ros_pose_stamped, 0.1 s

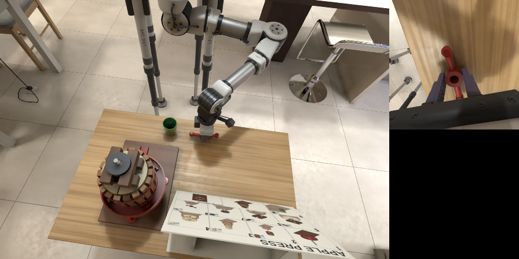R 600 79 763, 1 0 -100, 99 -15 1, 34. Base. Camera 995 -36 1504, -49 9 -86, 11 99 4
pose: {position: {x: 0.6001, y: 0.0786, z: 0.7626}, orientation: {x: 0.759, y: 0.651, z: 0.003, w: 0.002}}
gripper: {position: 0.0336}
base: {forward: 0.0000, left: 0.0000, turn_left: 0.000}

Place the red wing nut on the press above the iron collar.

pose: {position: {x: 0.6024, y: 0.0759, z: 0.7808}, orientation: {x: 0.759, y: 0.651, z: 0.003, w: 0.002}}
gripper: {position: 0.0238}
base: {forward: -0.0001, left: 0.0002, turn_left: 0.000}
